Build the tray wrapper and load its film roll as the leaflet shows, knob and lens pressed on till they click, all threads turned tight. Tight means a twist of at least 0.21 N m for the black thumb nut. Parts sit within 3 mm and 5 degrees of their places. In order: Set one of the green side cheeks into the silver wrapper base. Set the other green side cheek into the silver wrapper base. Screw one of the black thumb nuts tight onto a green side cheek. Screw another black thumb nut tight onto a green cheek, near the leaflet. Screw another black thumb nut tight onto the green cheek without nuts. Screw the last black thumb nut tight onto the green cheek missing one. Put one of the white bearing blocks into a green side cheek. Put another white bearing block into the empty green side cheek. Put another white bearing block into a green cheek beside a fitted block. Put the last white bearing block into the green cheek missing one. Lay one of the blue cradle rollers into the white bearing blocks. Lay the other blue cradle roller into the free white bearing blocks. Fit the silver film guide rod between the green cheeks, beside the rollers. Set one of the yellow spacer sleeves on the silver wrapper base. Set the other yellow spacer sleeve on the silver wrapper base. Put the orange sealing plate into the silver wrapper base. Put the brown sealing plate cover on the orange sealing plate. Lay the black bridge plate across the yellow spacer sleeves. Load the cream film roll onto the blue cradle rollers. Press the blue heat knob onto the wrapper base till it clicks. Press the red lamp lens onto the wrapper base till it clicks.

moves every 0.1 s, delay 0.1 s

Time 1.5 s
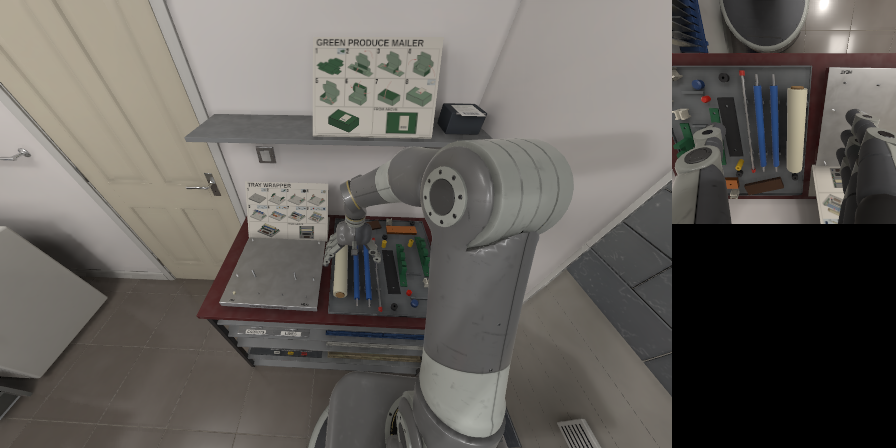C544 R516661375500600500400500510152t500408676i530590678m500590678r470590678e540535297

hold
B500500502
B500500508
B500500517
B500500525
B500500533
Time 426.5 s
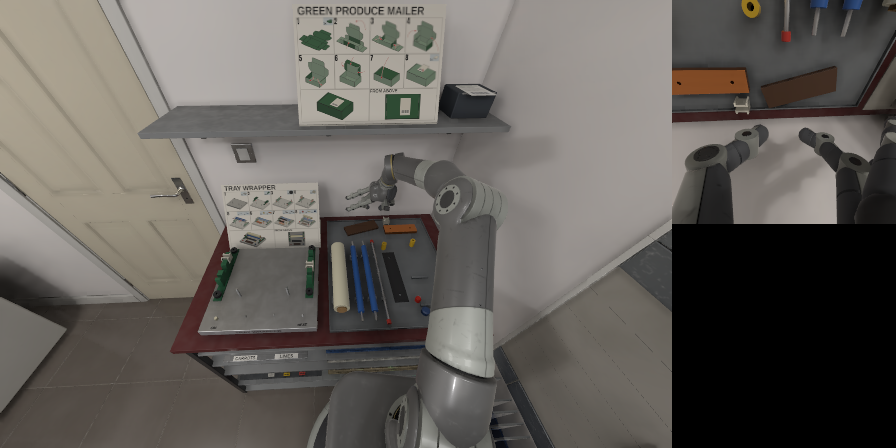C544 R548667453488593534401488497040t500467676i530625657m500531678r470625657e566571335

R540522521
R533528517
R523531511501500500500
R513529506
R506524503
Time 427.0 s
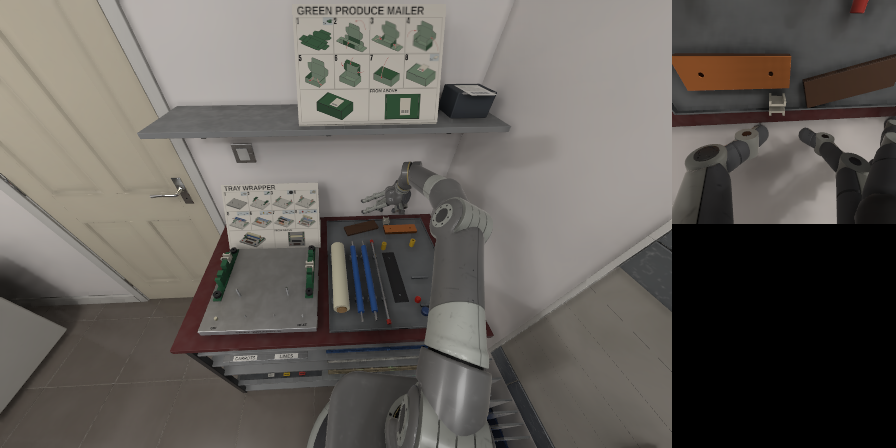C544 R566681462487593534401488496040t500467676i530625657m500531678r470625657e572590343

R502516500500500500500
hold
R500500500
hold
hold
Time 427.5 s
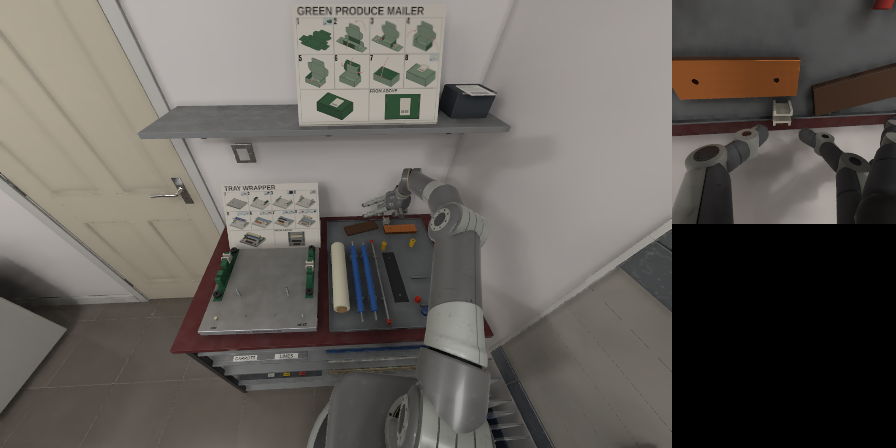C544 R566686463487593534401488496040t500467676i530625657m500531678r470625657e573595344

hold
R499505499
R498511499
R499514500
R500514500
R500513499
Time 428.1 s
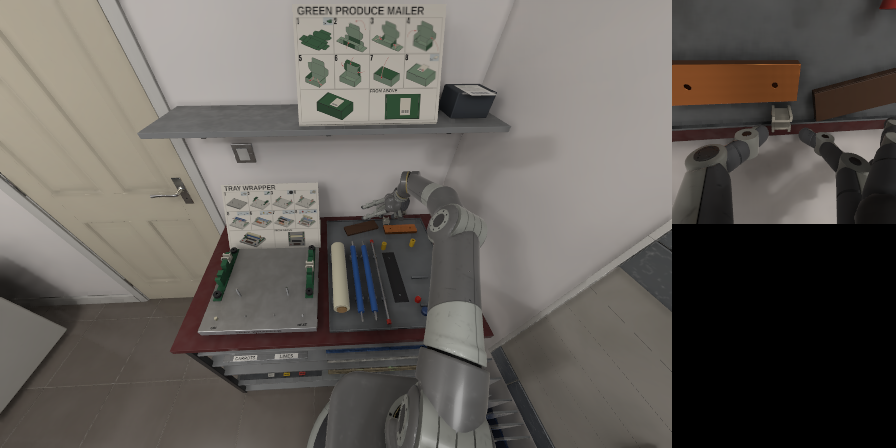C544 R566690463487593534401488496040t500467676i530625657m500531678r470625657e573597345

R500512500
R500508500
R500505500
hold
R500501500
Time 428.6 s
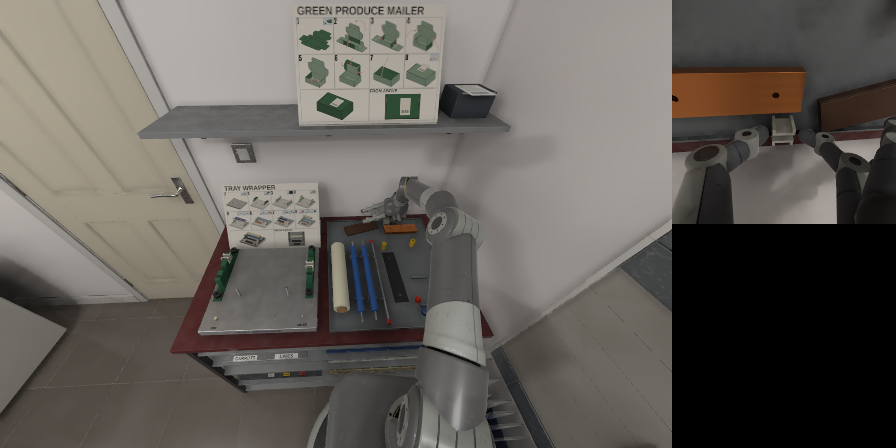C544 R566696463487593534401488496040t500467676i530625657m500531678r470625657e573599346

Rt500504500m500496500
Rt500512500m500489500
Rt500503499i500499501m500495499r500499500
Rt500502500i500499500m500498500r500500499
Rt500505500i500500499m500496500r500501499
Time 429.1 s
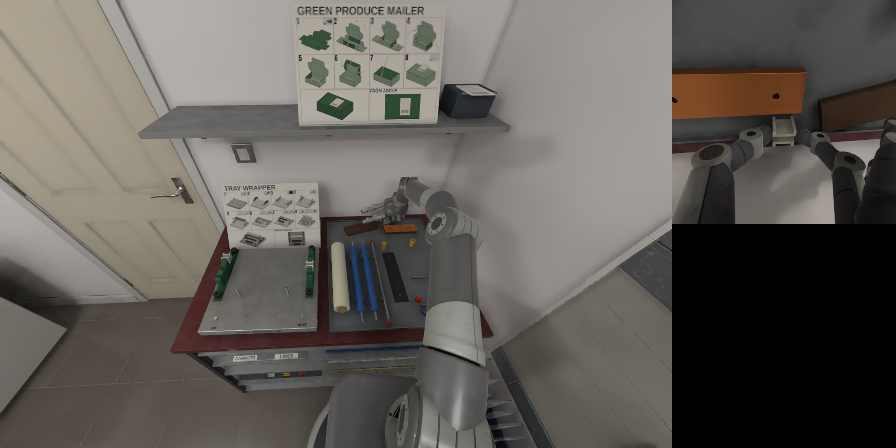C544 R566696463487593534401488496027t500473676i530625657m500524678r470624657e573600346

Rt500504500i500501499
Rt500504500
Rt500503499i500499502m500493498r500498502
Rt500508497i500494506m500485494r500493506
Rt500513495i500493506m500479491r500493506
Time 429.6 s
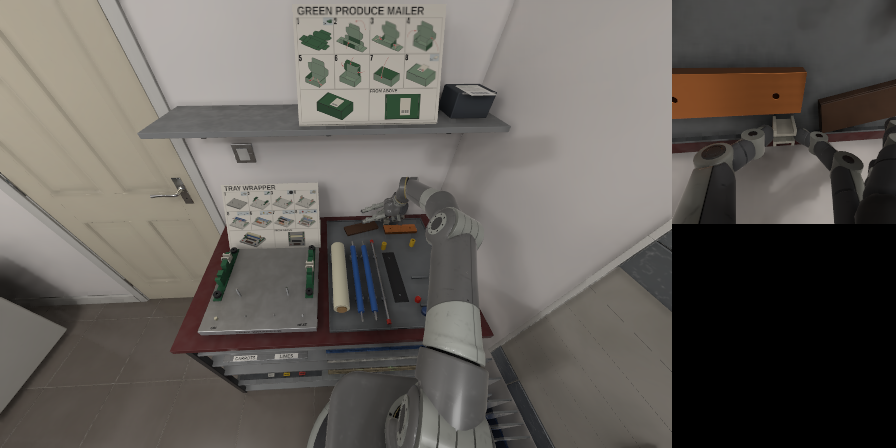C544 R566696463487593534401488496025t500475676i530625657m500523679r470625657e573600346

Ri500493506m500481492r500492506
Rt500514496i500492506m500480493r500492506
Ri500492506r500492506
Ri500492506r500492505
Rt500513495i500492505r500492505
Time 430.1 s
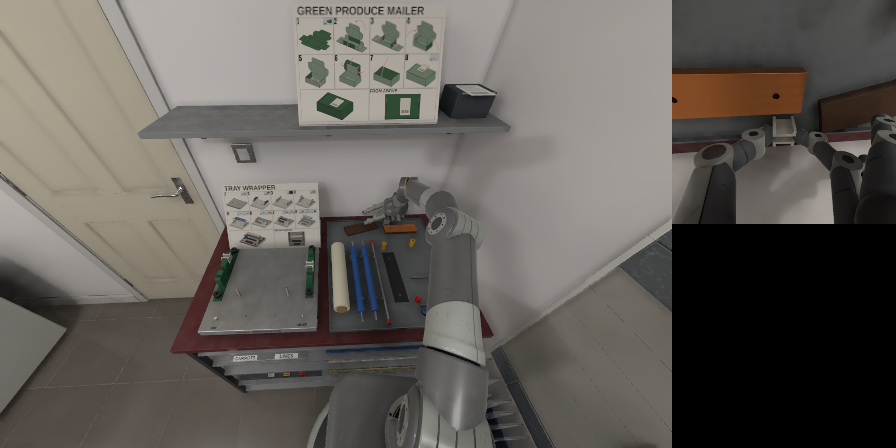C544 R566696463487593534401488496022t500476676i530614666m500521678r470613666e573600346

R500498500i500494504r500492505
R500491500r500492505
R499481499i500496502r500492505
R497471497
R494464495499500499500
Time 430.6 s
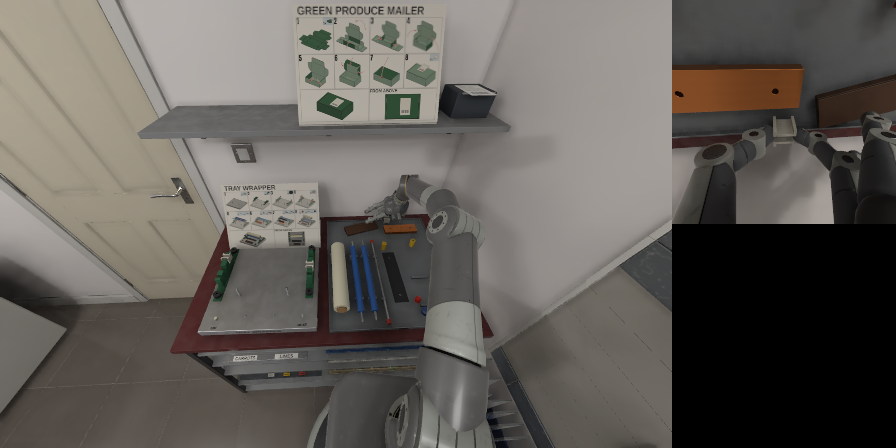C544 R566692462487593534401488496022t500476675i530605672m500521678r470601674e573597345

R486461490498500499500i500496502
R478462484497500499500
R471468479497500498500
R465475475497500498500i500497501
R462483473497500498500e487469486
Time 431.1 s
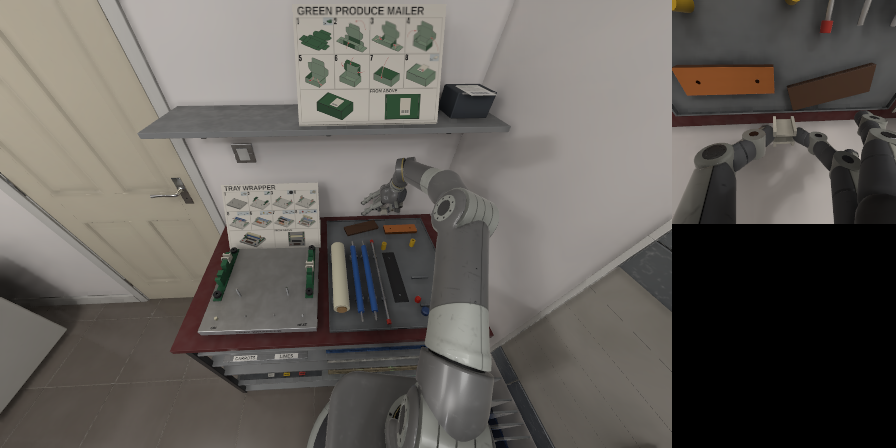C544 R557672456490594531401490497022t500476675i530600674m500521678r470598675e568579339

R462489472497500498500i500497501
R461494471497499499500i500497501
R459496471497499499500
R460498471497500498500
R460499471496500498500
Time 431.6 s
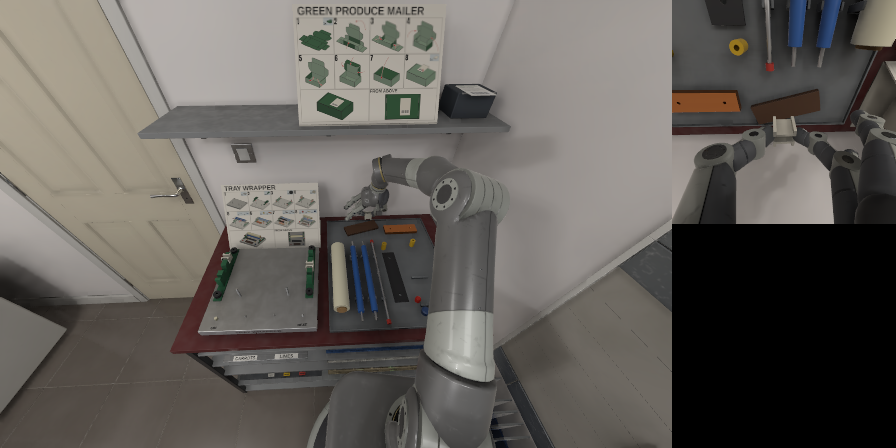C544 R535667439492596527400493497022t500476675i530595676m500521678r470598676e560563331

R460500470496499498500
R460500470497499498500
R460500470497500499500
R460500471497500499500
R460500472497500498500
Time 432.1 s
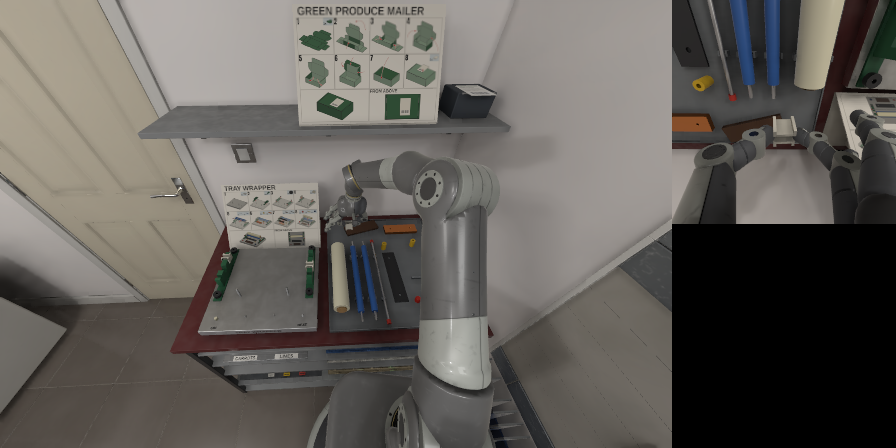C544 R513667423496597522400497497022t500476675i530595676m500521678r470598676e548555325

R460500471497499498500
R460501470497499499500
R460502471497500499500
R461503471497500498500
R462504472
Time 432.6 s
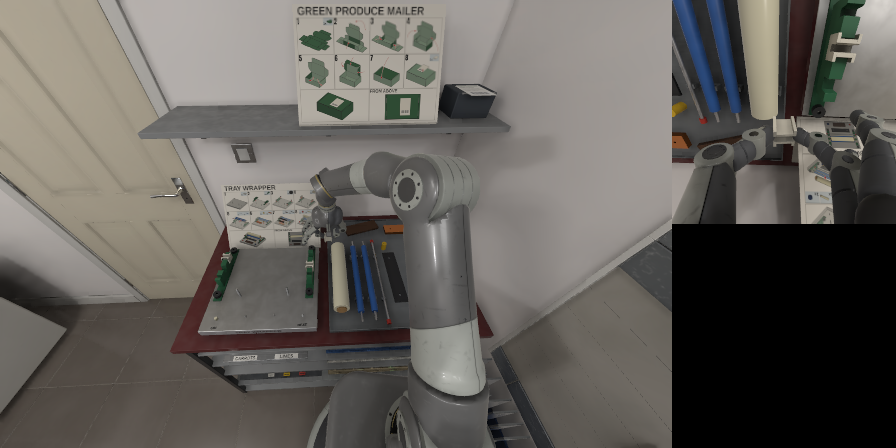C544 R490667406499599517400500496022t500476675i530595676m500521678r470598676e537551321

R468506476498500499500
R475508481
R484511489499499500500
R493512495499499500500
R499508499
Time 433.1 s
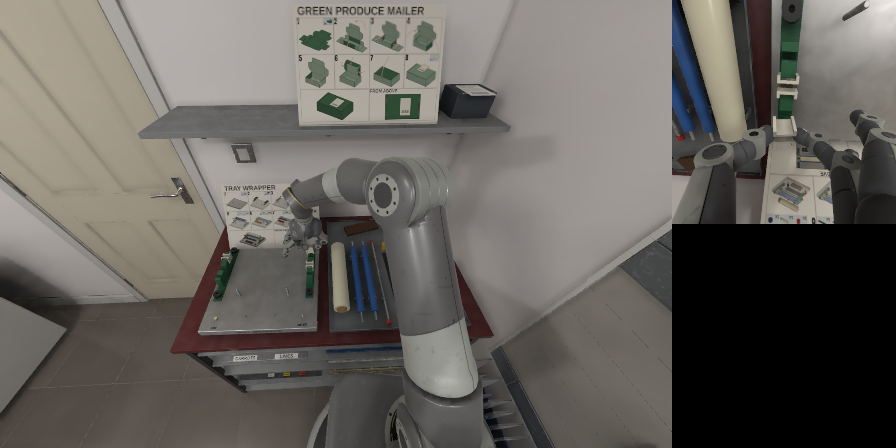C544 R475671394501599514400502496022t500476675i530595676m500521678r470598676e528551320

R500502500
hold
hold
hold
hold
R500501499501500501500
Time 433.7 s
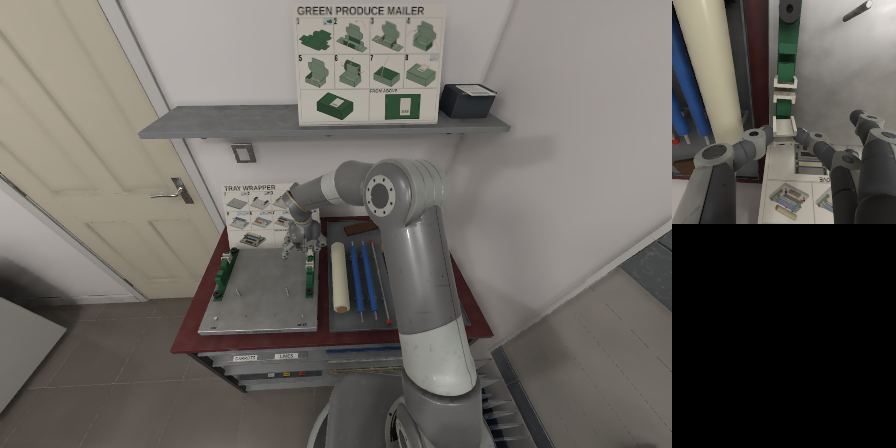C544 R474673394501599514400502495022t500476675i530595676m500521678r470598676e528552321

R500502499
R500502500
R501502501
R502502501
R501502501
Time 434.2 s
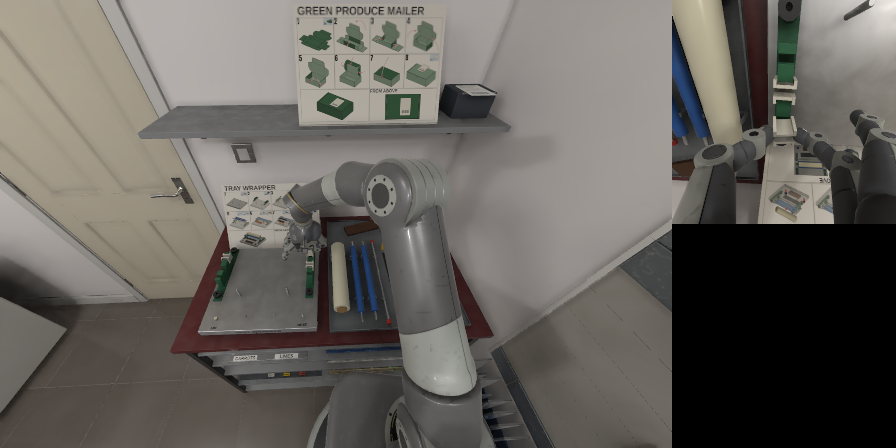C544 R474674394500599515400501495022t500476675i530595676m500521678r470598676e528552321

R500502502
R501502501501500501500
R501502499503500502500
R502502498506500504500
R502503497509500505500
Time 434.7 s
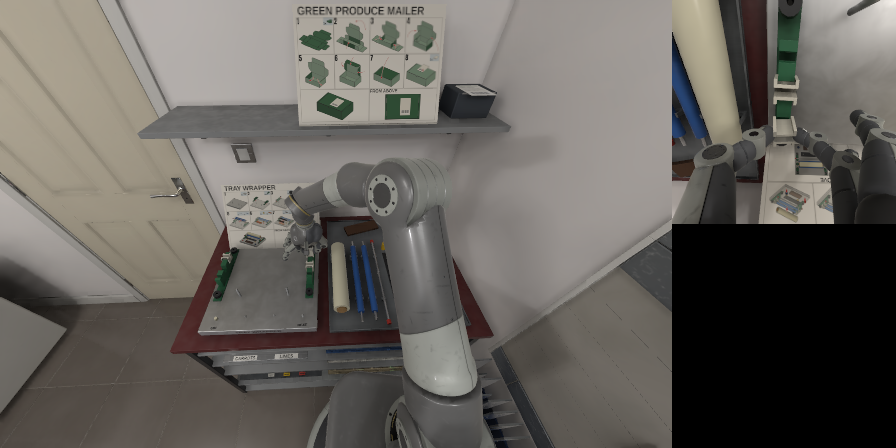C544 R475676394498598518400499495022t500476675i530595676m500521678r470598676e528552320

R502503496511500506500
R502503495511500506500
R502504496507500505500
R501505498503499503500
R500505499
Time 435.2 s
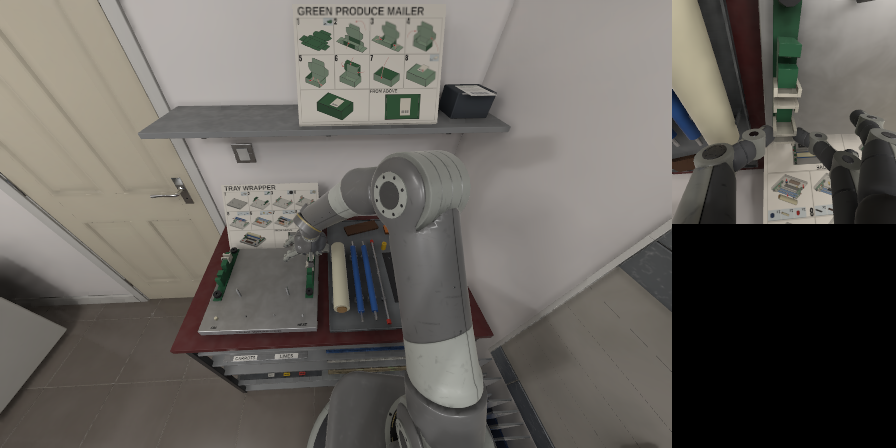C544 R475678393488593534401489495022t500476675i530595676m500521678r470598676e529546314

R500505499501500500500
R500505499
R500505499
hold
hold
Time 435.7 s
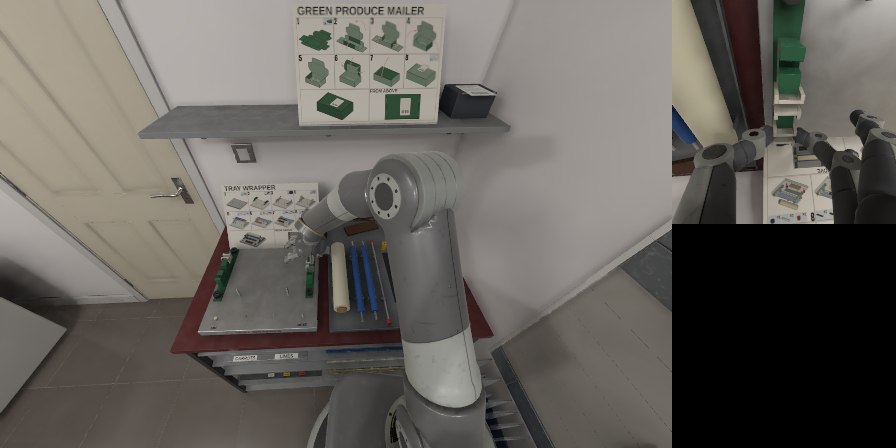C544 R475680393488593535401489494022t500476675i530595676m500521678r470598676e528546314

hold
Rt500506498m500489497
Rt500500499m500499500
Rt500499500m500501500
Rt500498500m500503500
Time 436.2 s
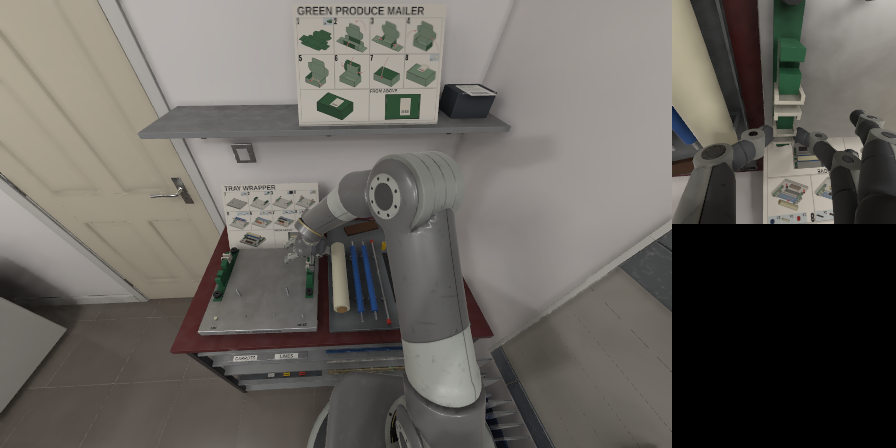C544 R475680393488593535401489494024t500475676i530595676m500522678r470598676e528546314

Rt500497500m500504500
Rt500494500i500509496m500506500r500508496
Ri500517491r500515491
Ri500517490r500514491
Ri500516489r500512492
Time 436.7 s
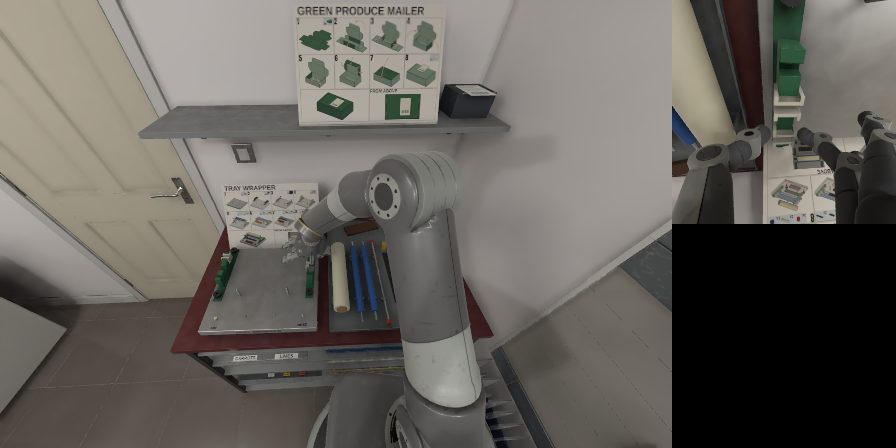C544 R475680392488593535401489494036t500469676i530606671m500529678r470608670e528546314

Ri500514489r500512491
R500495500t500501500i500511491m500499499r500511491
R500486500i500507494
R508480496499502500500m500499500
R520481491497504499500i500502499r500503497
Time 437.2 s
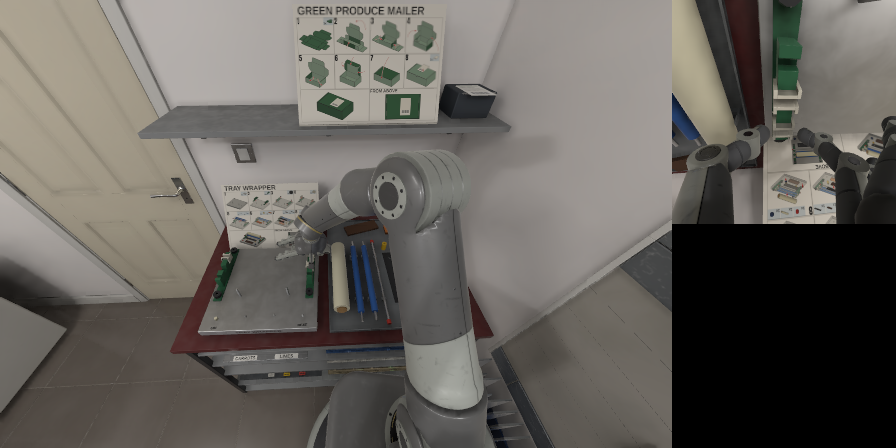C544 R476676392488593535401489494036t500469676i530623657m500528678r470622660e529545312

R532485486496507499500
R541491483495509499500r500503497
R546495480494509499500r500504496
R547497480493510499500
R546498480493511499500
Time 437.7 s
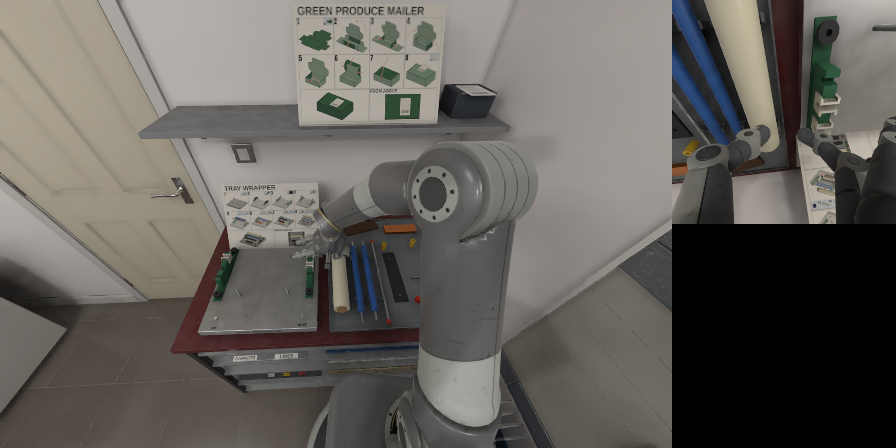C544 R496670383494596528401491510036t500469676i530625657m500528678r470622660e538538303

R546499480493511500500
R547500480493511500500
R547500480492512500500
R546500480492512500500
R547500480492512500500
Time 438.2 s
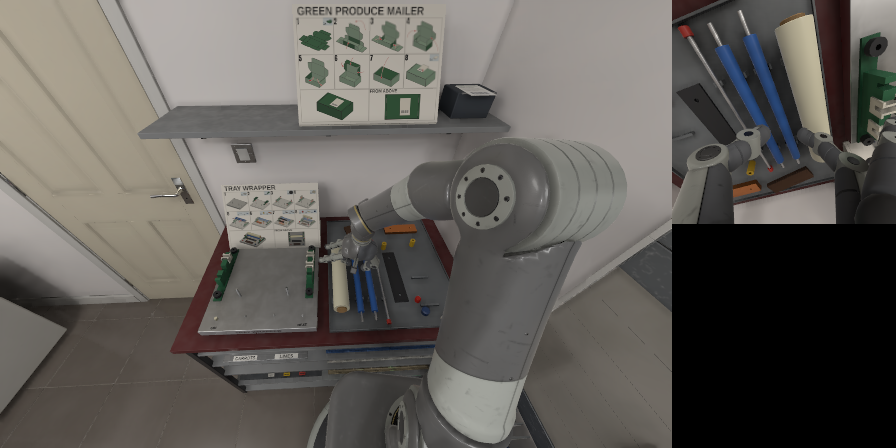C544 R522670372498599516406493533036t500469676i530625657m500528678r470622660e547533294

R547500480492512501500
R547500480493513501500
R547500480493513501500
R547500480492512502500
R547500480492512502500
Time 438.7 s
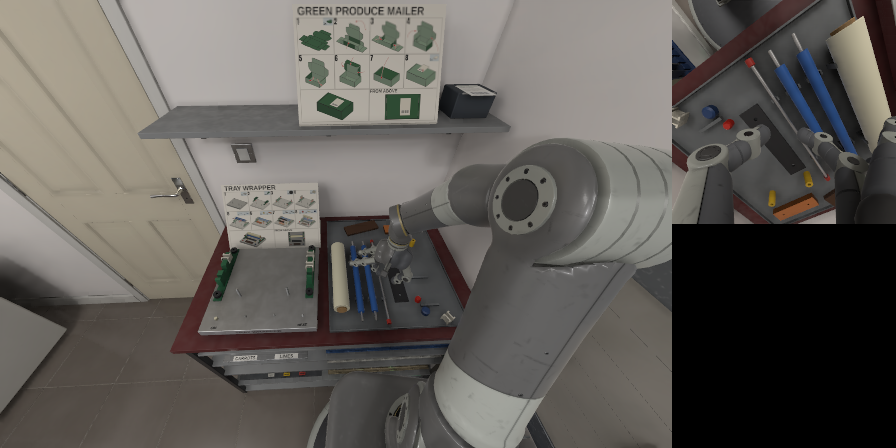C544 R549670360498600503416497555036t500469676i530625657m500528678r470622660e553532288

R547501480493512502500
R547501480494512503500
R547501480494511503500
R547503480494511503500
R547506480494511503500
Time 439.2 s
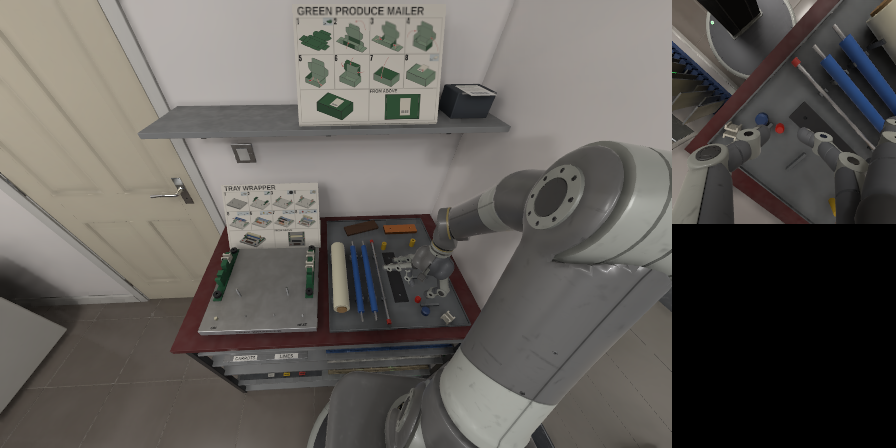C544 R575670349491599492431500572036t500469676i530625657m500528678r470622660e561532287

R546510480494510503500
R545515481495510503500
R538520484496509503500
R528525488496507502500e529516512
R517526493497505501500e524515512
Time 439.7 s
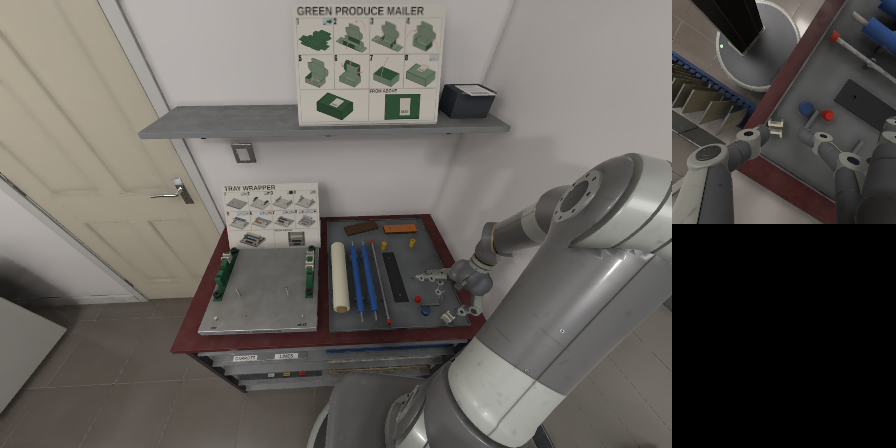C544 R598678339482597485445503584036t500469676i530625657m500528678r470622660e575538291

R508522497499504501500
R502514499
hold
R500500500
hold
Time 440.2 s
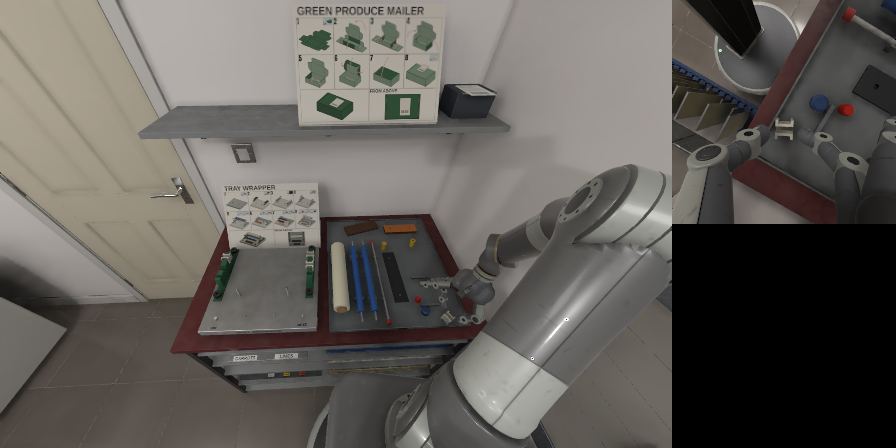C544 R601687337480597484450504586036t500469676i530625657m500528678r470622660e583543295

R500500500
R500503500499500500500
R500508501
R500513501
R500515500
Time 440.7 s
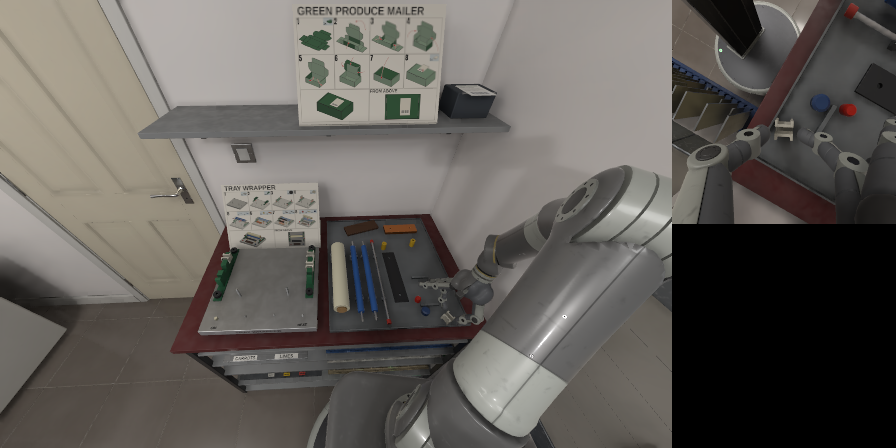C544 R602689338480596483449505586036t500469676i530625657m500528678r470622660e584544297

R500513500
R500512500
R500509500
R499507500
R499504500
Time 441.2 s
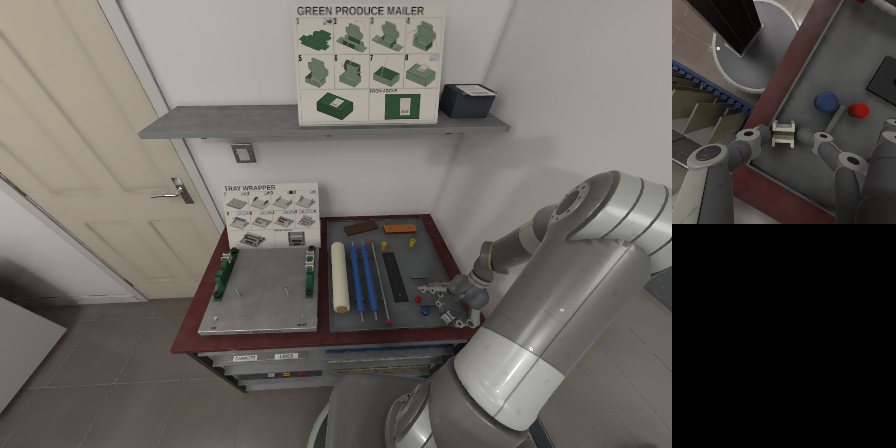C544 R601696337480596483449505586036t500469676i530625657m500528678r470622660e587548300

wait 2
Rt500504500m500496500r500503497
Rm500495500
Rt500504500m500495500
Rt500504500m500495500
Rt500504500m500495500
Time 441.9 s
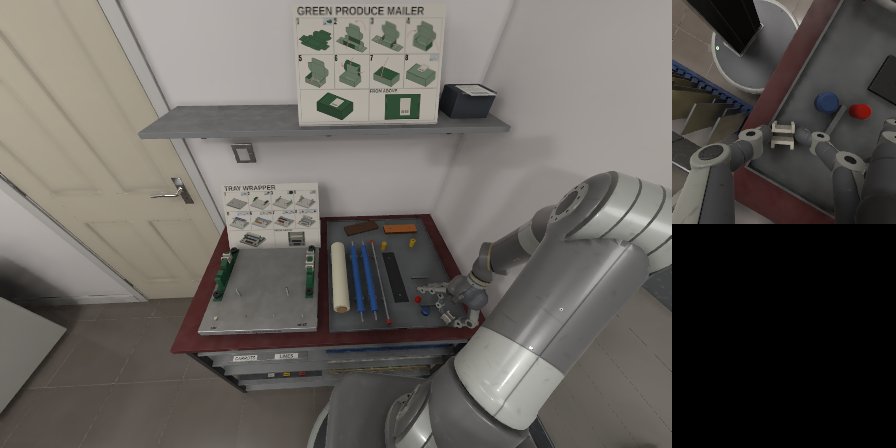C544 R601696337480596483449504586028t500473676i530625657m500524678r470621660e587548301

Rt500504499i500499501m500493498r500503497
Rt500509497i500495504m500487495r500499501
Rt500513495i500491507m500481492r500495504
Ri500492506r500493506
Rt500515495i500492506m500481493r500492506
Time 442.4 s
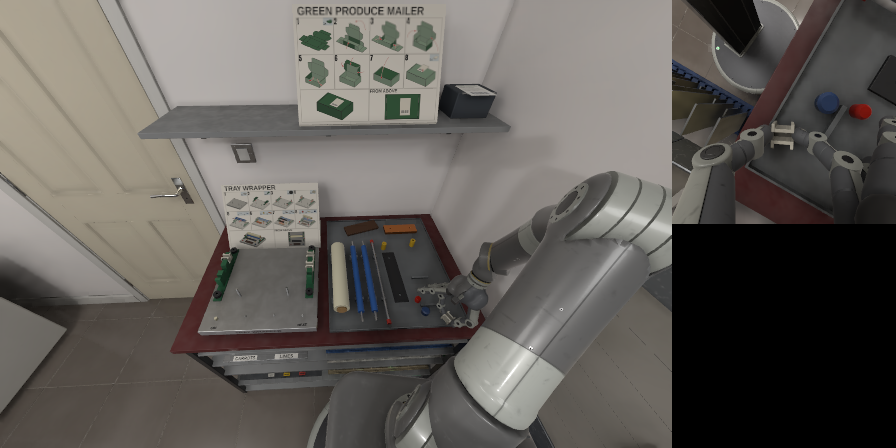C544 R601696337480596483450505586023t500474676i530620661m500520677r470619662e587548301

Ri500492505r500493505
Ri500492505
Ri500492505r500499501
R500498500i500492505
R500490500500500500500i500492505
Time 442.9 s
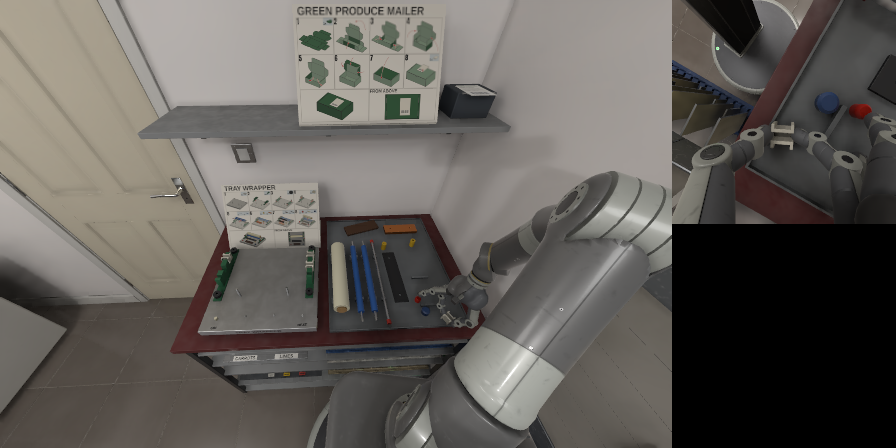C544 R601696337480596483450505586023t500474676i530608669m500520677r470607671e587548301

R499480501500501500500i500492504
R496470500499504500500t500511496i500493504m500484494
R491464501499507501500t500507498i500494503m500490497r500499500
R481462504499510501500t500506498m500491497
R471463505499511501500t500507498m500488496r500498501
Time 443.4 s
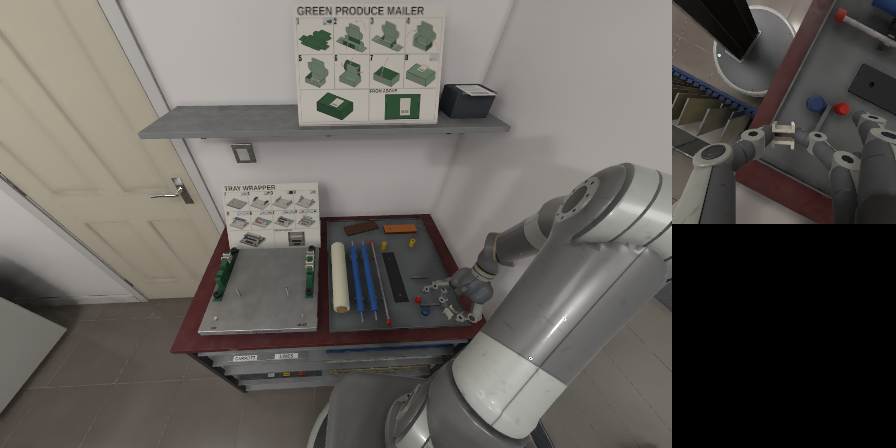C544 R599684338478596484455505589023t500475675i530597676m500521678r470608670e581542294

R461469507498512501500t500509497m500486495r500495503
R456477508498512502500t500510497m500484494r500494503
R453485509499512502500t500511496m500482493
R451491509499513502500t500513495m500480492r500497501
R450495509499513502500r500496502
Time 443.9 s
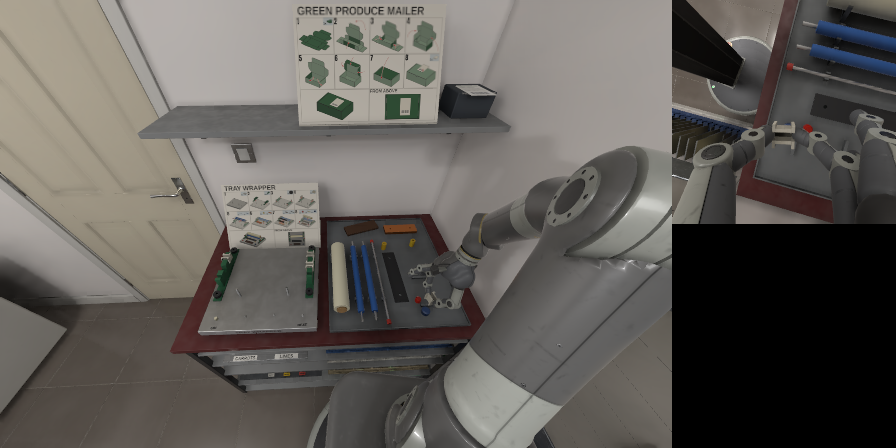C544 R578668342474596488477506597022t500475675i530595676m500521678r470601674e566533286

R450498510499513502500t500512496r500495502
R450499509499514502500
R450500509499514502500
R450500509500514503500
R450500509500514503500
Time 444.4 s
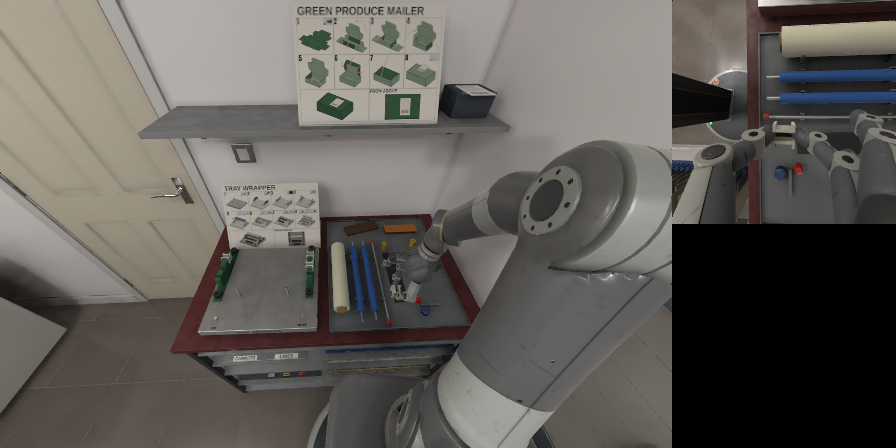C544 R549667347469595493503508600022t500476675i530595676m500521678r470595676e557531284

R450500509500515502500
R450500509500515502500
R450500509500515503500
R450500509500515503500
R450500509501515502500
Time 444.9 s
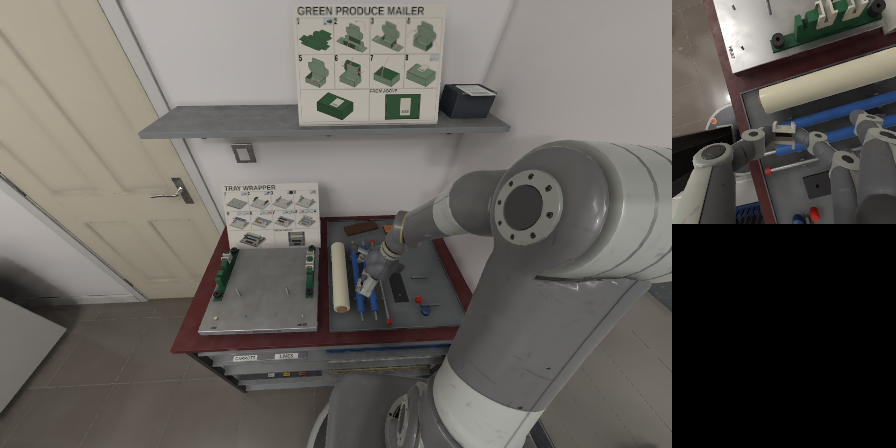C544 R521667352465594501530510595022t500476675i530595676m500521678r470595676e550530284

R450499509501515502500
R450499509501515502500
R450500510501515502500
R449500510501515503500
R449500509501514503500
